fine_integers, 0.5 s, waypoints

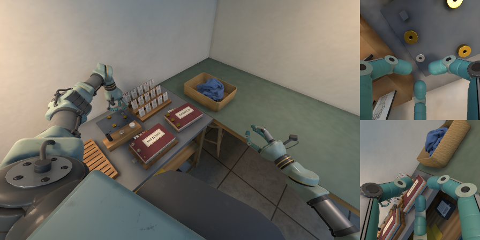R 588 -79 141, 64 77 -2, 6 -8 -99, 26, tips 0 -21 146, 18 10 146, -18 11 146. L 469 649 57, 0 -1 -100, -96 29 0, 27, tips 0 21 132, 19 -10 133, -19 -10 132. Base. Head 28 48. Camera 95 38 646, 59 31 -75, 46 -89 0
58755,-7880,14113,-15590,4730,-6163,2598,0,-2097,14650,1803,1030,14630,-1813,1105,14624,46881,64861,5733,18719,-25116,105,2657,0,2139,13239,1853,-1027,13271,-1860,-1034,13240,0,0,0,4828,8441

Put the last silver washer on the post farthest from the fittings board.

58721,-7907,14117,-15576,4727,-6161,2641,0,-2167,14594,1819,1027,14625,-1819,1120,14620,47103,65282,4174,18770,-25179,3,2676,0,2132,13238,1880,-1013,13262,-1872,-1031,13233,-3,0,-1,4813,8443
